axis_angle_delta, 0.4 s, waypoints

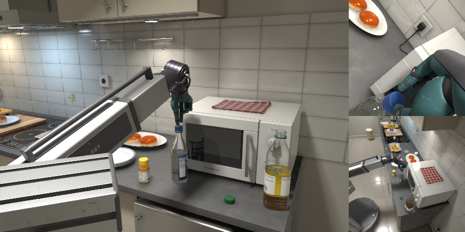R 515 -498 260, -1 -1 -100, 91 -41 -1, 19, tips 15 30 122, 24 64 123, 6 65 123, -8 32 78, -18 32 70. Camera -474 -201 565, 93 -26 -27, -28 -96 -2

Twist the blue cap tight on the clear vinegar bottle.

position: 0.0 -0.1 0.1; rotation: 0.02 -0.02 1.00 17.9; gripper: 2.0; thumb: 0.0 0.0 0.0; index: 0.0 0.0 0.0; middle: 0.0 0.1 0.0; ring: 0.0 0.0 0.0; little: 0.0 0.0 0.0
